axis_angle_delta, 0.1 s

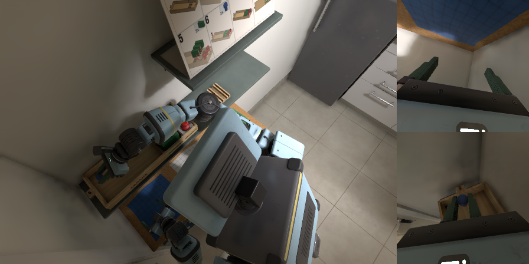R 649 103 1176, 49 66 -57, 80 -60 0, 23. L 501 140 856, 80 -17 -57, 20 98 -1, 110. Base. Camera 203 163 1978, 19 -40 -90, -93 -36 -4

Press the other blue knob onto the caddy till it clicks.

right position: 1.2 2.5 -0.6; rotation: -0.02 0.02 1.00 1.4; gripper: 0.0
left position: 0.0 0.0 0.0
base: 0.0 0.0 0.0
